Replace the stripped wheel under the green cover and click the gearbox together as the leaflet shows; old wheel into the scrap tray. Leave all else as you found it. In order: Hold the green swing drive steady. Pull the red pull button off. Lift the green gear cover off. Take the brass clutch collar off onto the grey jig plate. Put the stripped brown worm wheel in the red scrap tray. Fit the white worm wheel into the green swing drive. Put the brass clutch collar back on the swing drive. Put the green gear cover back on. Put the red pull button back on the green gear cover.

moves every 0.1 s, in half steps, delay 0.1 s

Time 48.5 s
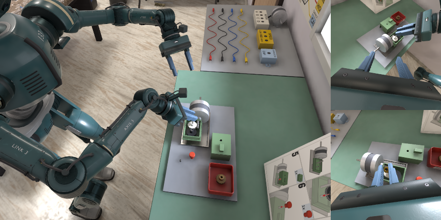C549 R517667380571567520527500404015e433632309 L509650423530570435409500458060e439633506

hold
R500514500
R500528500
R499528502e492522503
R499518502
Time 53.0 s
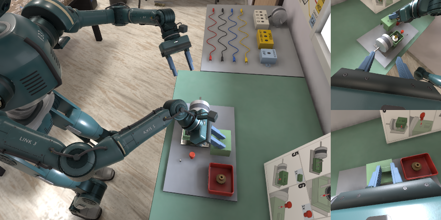C549 R537667356573567487482500402026e437630317 L509650423530570435409500458060e439633506

R440430540
R433442546
R431454547
R437476541
R453502530
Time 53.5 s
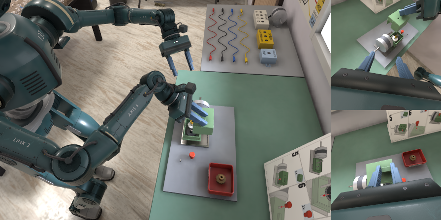C549 R520651368573567487483500402026e437626314 L509650423530570435409500458060e439633506

R475534518
R492554508
R499550502
R500536500
R498524499
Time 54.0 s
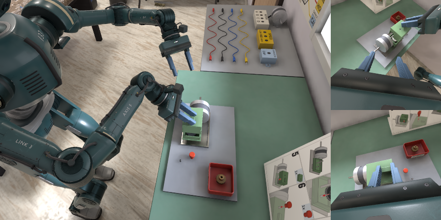C549 R515659371573567487482500402026e436630315 L509651423530570435409500458060e439633506

R500516500
R500514500
R500514500
R500514500
R500512500
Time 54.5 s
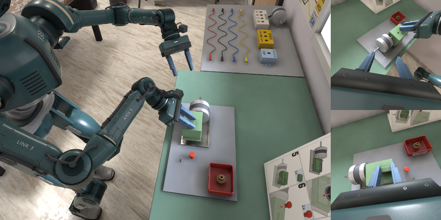C549 R515665371573567487482500402027e435633315 L509650423530570435409500458060e439633506

hold
hold
hold
R499502497
R500496496
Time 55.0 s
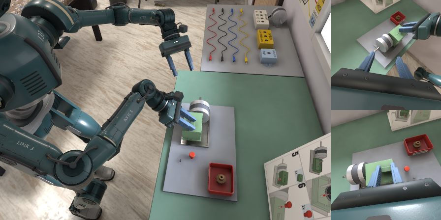C549 R515666371573567487482500402027e435634315 L509651423530570435409500458060e439633506

R502496496
R503496497
R504496500
R503498503
R500498504
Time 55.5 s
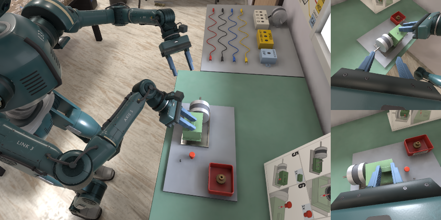C549 R516666371573567487483500402027e435633315 L509650423530570435409500458060e439633506

R498500506
R495500502
R493500501
R496500498
R497500497
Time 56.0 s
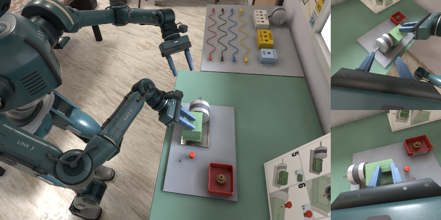C549 R515666371573567487482500402027e435633315 L509651423530570435409500458060e439633506

R498500495
R500500496
R501502498
R502504501
hold
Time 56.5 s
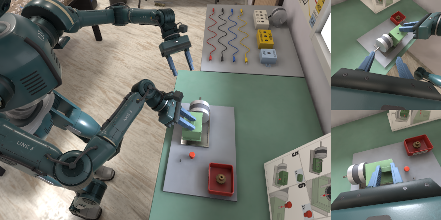C549 R515666371573567487482501402027e435633315 L509650423530570435409500458060e439633506

R499502502
hold
hold
R500510500
R500518500
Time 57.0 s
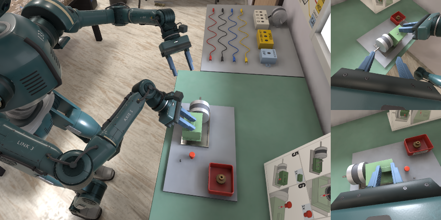C549 R515667371573567487482500402027e435634315 L509650423530570435409500458060e439633506

R500524500
R500522500
R498528499
R498534499
R498534499
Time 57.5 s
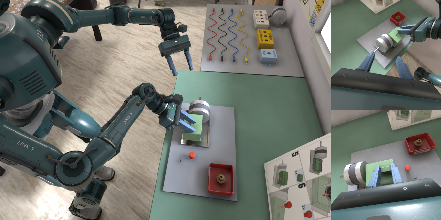C549 R516669371574565487482500402027e434635315 L509650423530570435409501458060e439633506

hold
hold
R498522499
R498510499
R497502501
R497496501
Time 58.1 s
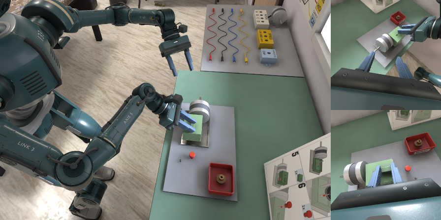C549 R516669371574566487482500402027e434635315 L509651423530570435409500458060e439633506

hold
hold
R497496501500500500510
hold
R498498499
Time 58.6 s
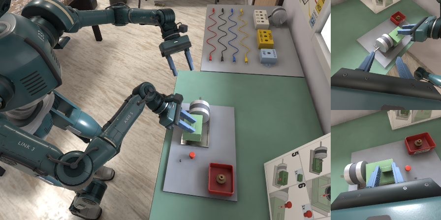C549 R515669371574566487483500402036e435635315 L509650423530570435409500458060e439633506

hold
R498490499
R494472500
R490464498500496500496
R489470489500488500500
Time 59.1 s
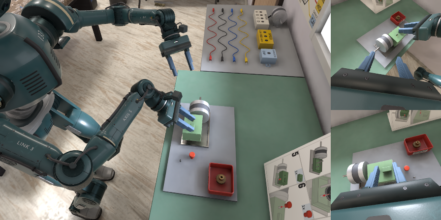C549 R514664371574567488484500401033e435633313 L509650423530570435409500458060e439633506

R490490472500480500500
R491512453500472500500
R493534439500466500500
R495556435500466500500
R501570446500468500500
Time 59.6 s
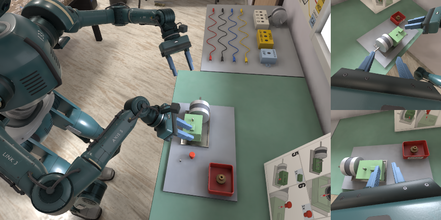C549 R512667360574567504506500400033e427633299 L509650423530570435409500458060e439633506

R506576464502472501500
R510566480502482501500
R509552493
R508532501
R505520504
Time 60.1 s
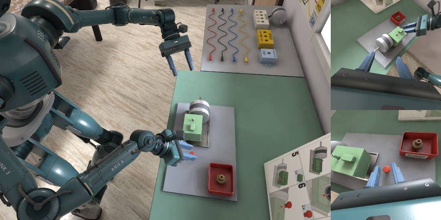C549 R514684353572567518523500403033e420637292 L509650423530570435409500458060e439633506

R504512502
hold
hold
hold
R499500502500500500467
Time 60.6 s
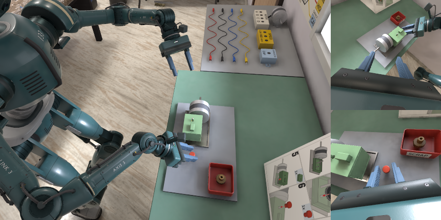C549 R515686353572567517523500403033e420638293 L509650423530570435409500458060e439633506

hold
R500500500
hold
hold
hold
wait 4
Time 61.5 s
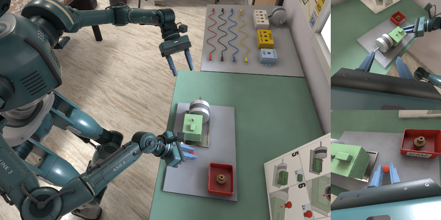C549 R514686353572567517523500403019e420638293 L509650423530570435409500458060e439633506

R500480500
R500456504
R501432513
R503416525500498500500
R504412543500496500500
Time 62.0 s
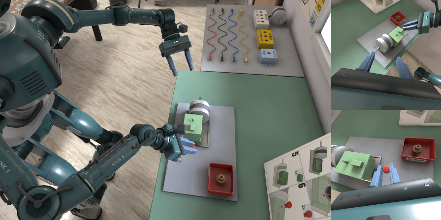C549 R515675355572567517523500403019e421634293 L509650423530570435409500458060e439633506

R505424561
R506440578500498500500
R507460587500498500500
R506484580500496500500
R504504562
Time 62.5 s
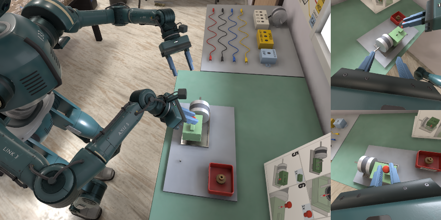C549 R516659376572567520526500404019e433627305 L509650423530570435409500458060e439633506

R503514534
R502520512
R499520502
R500516500
R500514500
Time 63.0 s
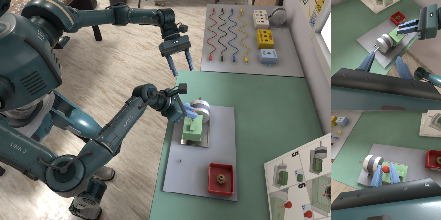C549 R516663381572567520527500404019e434628308 L509650423530570435409500458060e439633506

R500512500
hold
hold
hold
R500512500
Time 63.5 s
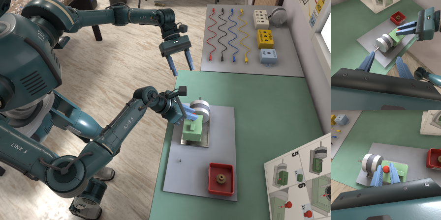C549 R517665380572567520527500404019e434630309 L509650423530570435409500458060e439633506

R500524500
R500530500
R497534501
R497536501
hold
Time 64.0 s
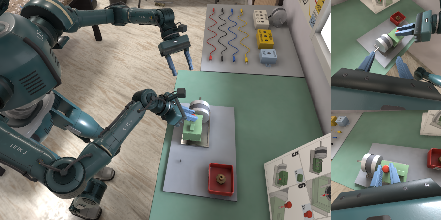C549 R517666380574564520527500404019e433632308 L509650423530570435409501458060e439633506

hold
R499522502
R499512502
R497504501
R497498501
R499496502
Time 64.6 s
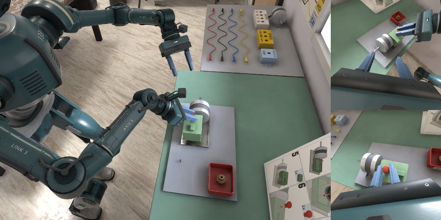C549 R517666380572566520527500404019e433631308 L509651423530570435409500458060e439633507

hold
hold
R497496501500498500514
hold
hold
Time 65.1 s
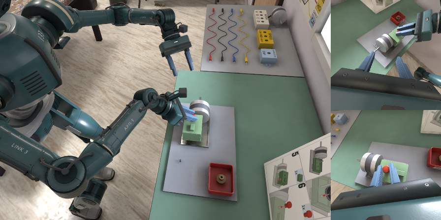C549 R516666381571567521527500404026e433630308 L509650423530570435409500458060e439633506

R501502498
R501498498
R494482498 L500500500
R484462496
R468442489
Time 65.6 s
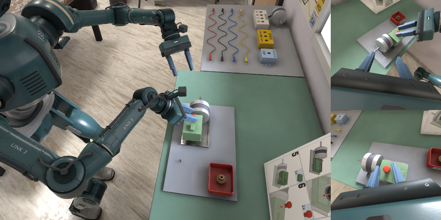C549 R516664380571567521528500404033e434629308 L509650423530570435409500458060e439633506

R452430484500500500527
R442438483
R440450482
R452468486
R467482491
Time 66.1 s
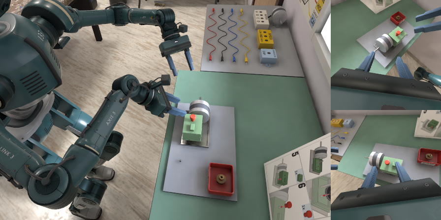C549 R503648377571567521528500404055e430622299 L509650423530570435409500458060e439633506

R483492495
hold
hold
hold
hold
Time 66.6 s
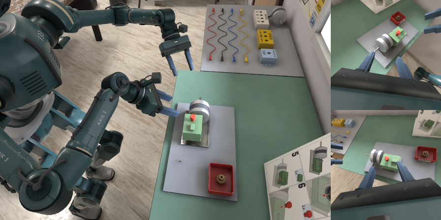C549 R498646375571567521527501404060e429621296 L509650423530570435409500458060e439633506

hold
hold
hold
hold
hold
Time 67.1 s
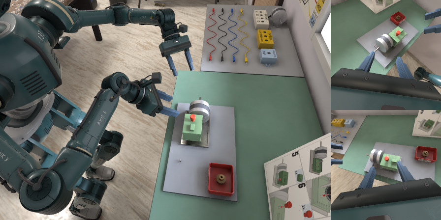C549 R498646375571567521527501404060e429621297 L509650423530570435409500458060e439633506

done
